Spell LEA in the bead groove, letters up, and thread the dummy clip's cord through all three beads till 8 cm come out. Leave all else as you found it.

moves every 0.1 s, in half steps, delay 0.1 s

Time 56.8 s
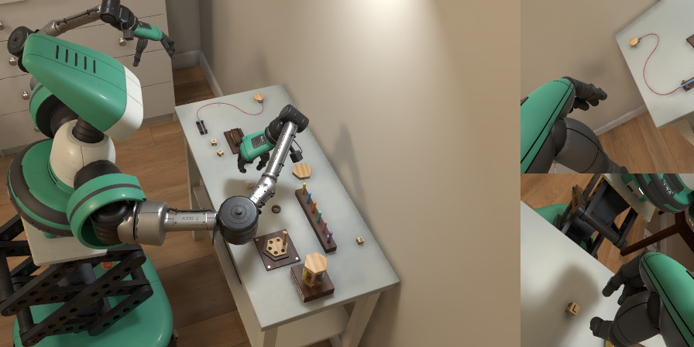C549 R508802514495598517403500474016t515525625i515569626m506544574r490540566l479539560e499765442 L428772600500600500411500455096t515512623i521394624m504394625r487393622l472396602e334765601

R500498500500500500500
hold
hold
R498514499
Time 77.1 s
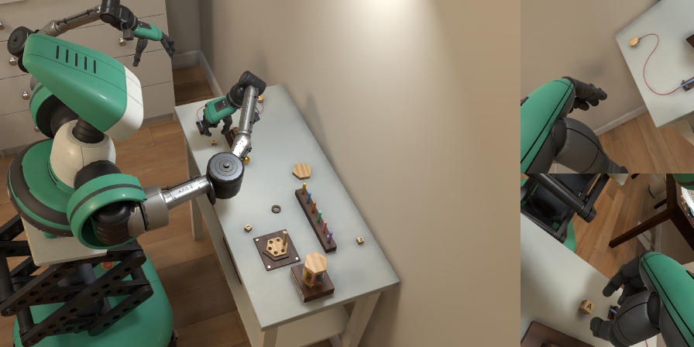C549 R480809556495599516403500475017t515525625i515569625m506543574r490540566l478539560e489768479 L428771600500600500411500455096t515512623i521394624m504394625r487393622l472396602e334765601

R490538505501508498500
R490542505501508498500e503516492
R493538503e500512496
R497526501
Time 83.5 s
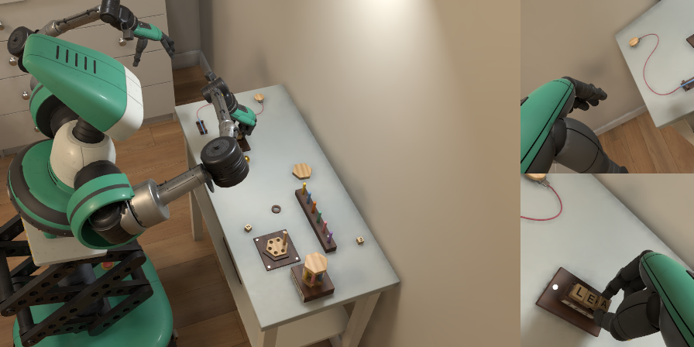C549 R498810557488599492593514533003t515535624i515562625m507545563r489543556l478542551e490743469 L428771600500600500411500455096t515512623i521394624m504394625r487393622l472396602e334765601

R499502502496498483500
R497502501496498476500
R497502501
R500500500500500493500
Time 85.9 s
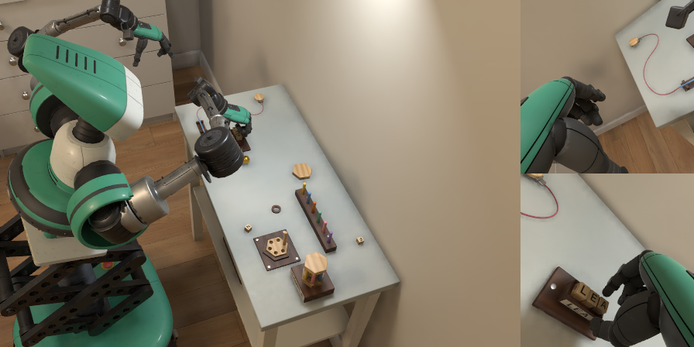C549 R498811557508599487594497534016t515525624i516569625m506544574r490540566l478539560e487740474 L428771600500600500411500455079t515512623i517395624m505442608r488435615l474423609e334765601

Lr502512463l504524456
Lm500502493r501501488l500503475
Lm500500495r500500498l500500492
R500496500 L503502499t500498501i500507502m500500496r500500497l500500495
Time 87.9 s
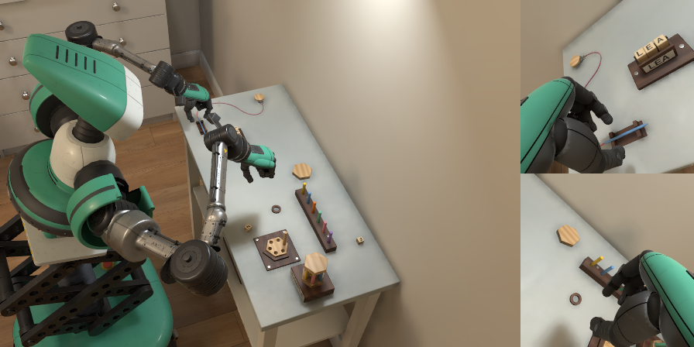C549 R512782488503600497591499542016t515525624i516569625m506544574r490540566l478539560e480745397 L464808576500600500411500454017t515477624i516433625m506456574r490459566l478461559e372767613

R485478373502496504500
R477478375502496504500 Lt499503501m500500501r500500501l500500501
R472480386e421572448
R473484403e431556464
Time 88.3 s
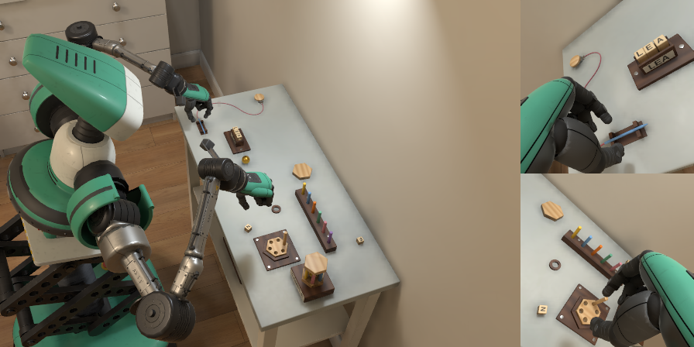C549 R509777462501600501590499544016t515525624i516569625m506544574r490540566l478539560e464763379 L465808576500600500411500454016t515475624i515432625m506457574r490460566l479461560e372767613

R479488428498498503500e448534477
R489494450e466526486
R497496475
R499498490
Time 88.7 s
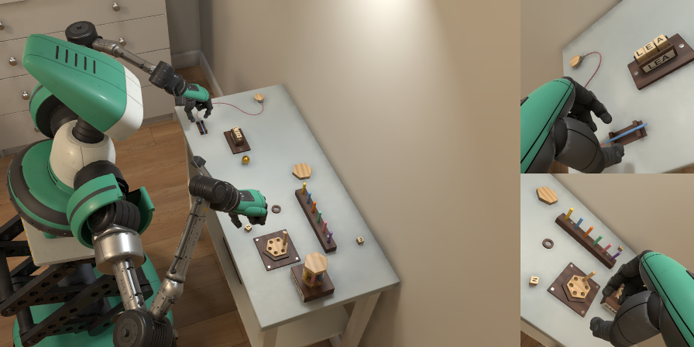C549 R505775449500600500589500545016t515525624i516569625m506544574r490540566l478539560e452772374 L464808576500600500411500454016t515475624i515431625m506457575r490460566l479461560e372767613

hold
hold
L500512507t500497500i500502500
L501524513t500495500i500505500
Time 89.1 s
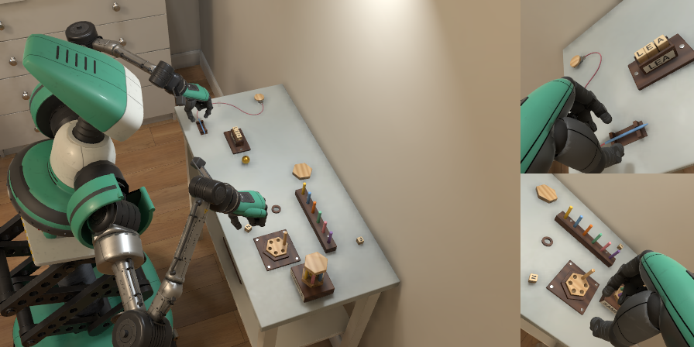C549 R505775448500600500589500545016t515525624i516569625m506544574r490540566l478539560e451772373 L465808576500600500411500454016t515475624i515431625m506457575r490460566l479461560e373767614

L500536514t500495500
L500538512t500497499i500503499r500500499
L500534507t501489497i502511497m500500497r500500498l500500498
L501524503t500499500i500502500m500500499r499500500l500500499
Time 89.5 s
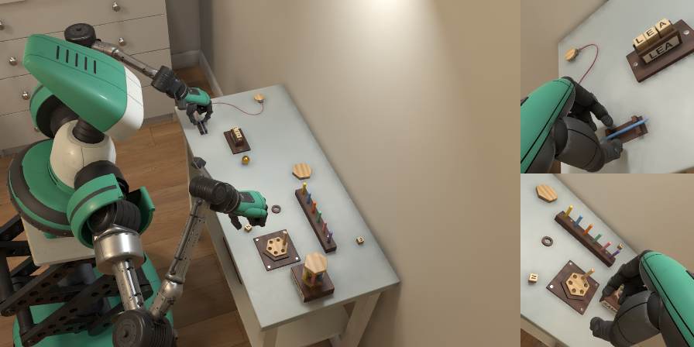C549 R505775448500600500589500545016t515525624i516569625m506544574r490540566l478539560e452772373 L465816579500600500411500454008t515469624i515437625m506457574r490460566l479461560e371769613

Lt501494499i501507499m500500499r500500499l500500499
Lt499505502i499495502m500500502r500500501l500500501
Li499496501
hold
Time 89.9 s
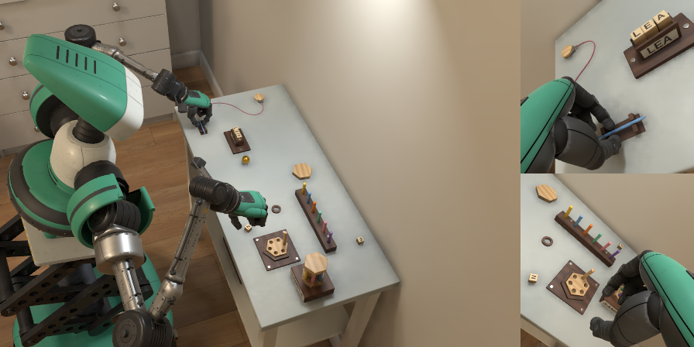C549 R505775448500600500589500545016t515525624i516569625m506544574r490540566l478539560e452772373 L465818579500600500411500454003t515466624i516440625m506457574r490460566l479461559e370770613

Lt500498500i500502500
L498500499t500494500i500505500
Lt500494500
Lt500495500i501505500
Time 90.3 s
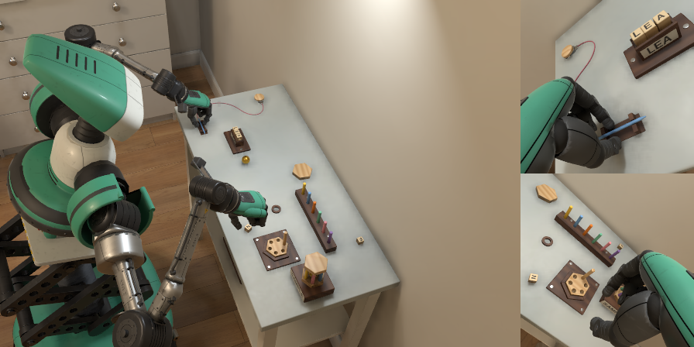C549 R505775448500600500589500545016t515525624i516569625m506544574r490540566l478539560e452772373 L465818579500600500411500454001t515465625i516441626m506457575r490460566l478461560e370770613

Lt500495500i500502500
L500500500t500495500i500500499
Li500502500
Lt501496498i501506498m500500499r500500499l500500499
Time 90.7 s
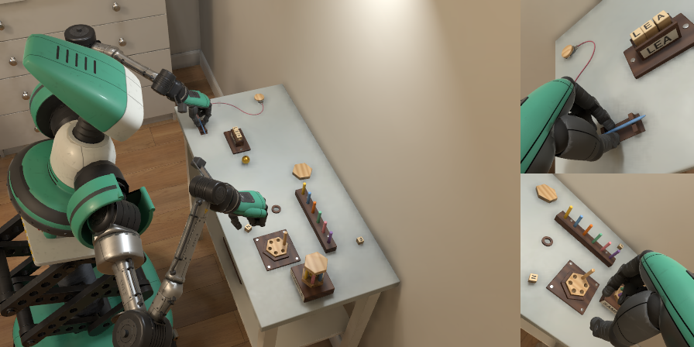C549 R505775448500600500589500545016t515525624i516569625m506544574r490540566l478539560e452772373 L465818579500600500411500454000t515460625i516442625m506457575r490460566l478461560e370770613

Lt501495497i501508498m500500497r500500497l501500497
Lt500495498i501508498
Lt500494498m500500497r500500497l501500497
L498498499m500500497r500500497
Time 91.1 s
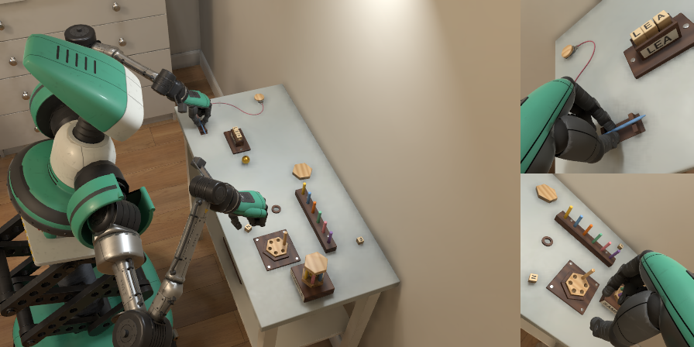C549 R505775448500600500589500545016t515525624i516569625m506544574r490540566l478539560e452772373 L465818579500600500411500454000t515460624i516445626m506456572r490460563l479461557e370770613

L500490500m500500497l500499498
L502480501
L509468501m500500497r500499498l500499499
L518462502e518484502
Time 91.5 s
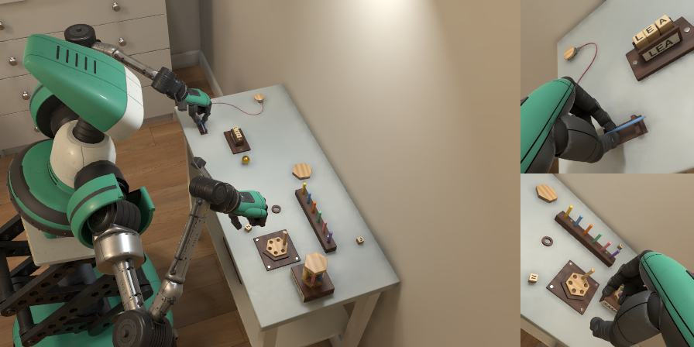C549 R505775448500600500589500545016t515525624i516569625m506544574r490540566l478539560e452772373 L465815579500600500411500454000t515460624i516445626m506456569r490460561l479460555e370770613

L540472508
L558488513
L569500515
L567502514
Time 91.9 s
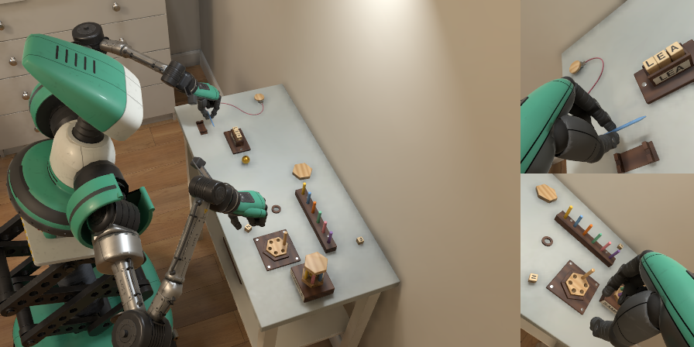C549 R505775448500600500589500545016t515525624i516569625m506544574r490540566l478539560e451772373 L474811581500600500411500454000t515460624i516445626m506456567r490459560l479460554e377768613

L561500508501498498500
L551500501
L535500493
L519500488
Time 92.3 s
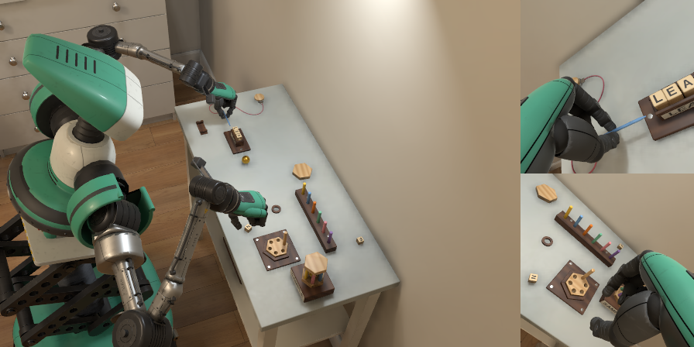C549 R505775448500600500589500545016t515525624i516569625m506544574r490540566l478539560e451772373 L486811582500600500411500454000t515460624i516445626m506456567r490459560l479460554e389769612

L508500491
hold
hold
Lt501495498r499499499l500500499
hold
